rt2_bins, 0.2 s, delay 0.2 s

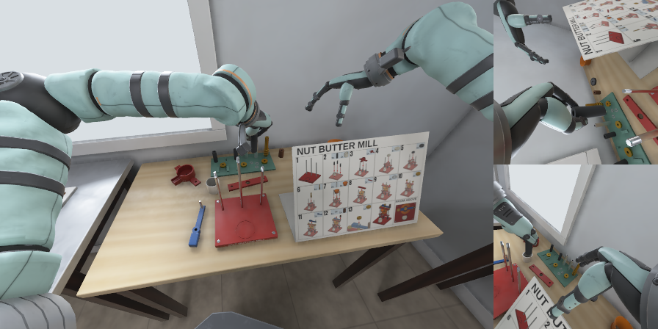R 580 -67 1183, -24 31 -92, 74 67 3, 81, tips 13 -10 103, 18 89 104, 3 90 105. L 532 106 1125, 38 36 -85, -72 70 -3, 4, tips 13 -28 104, 14 -50 105, 5 -38 53. Base. Head 14 35. Camera 146 21 1375, 72 20 -67, 24 -97 -3

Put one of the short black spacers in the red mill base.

0 128 128 128 128 128 128 0 128 128 128 128 128 128 128 128 128 124 124 118 128 128 127 255 128 128 128 128 128 128 128 128 128 128 128 128 128 128
